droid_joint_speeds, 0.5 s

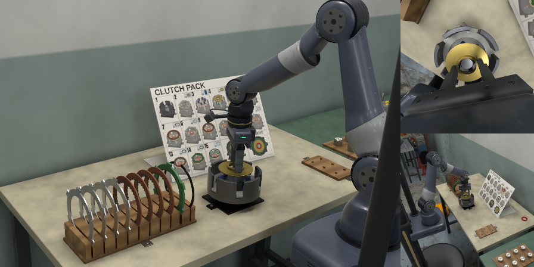R joints -18 29 98 0 54 -46, 441 126 116, 0 0 -100, 90 -44 0, 49. Torso joints 494. Base. Camera -586 985 749, 76 -53 -38, -56 -83 5

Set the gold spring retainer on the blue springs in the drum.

[0.00, 0.02, 0.03, 0.01, -0.07, 0.01, 0.64, 0.000, 0.000, 0.000, 0.000]
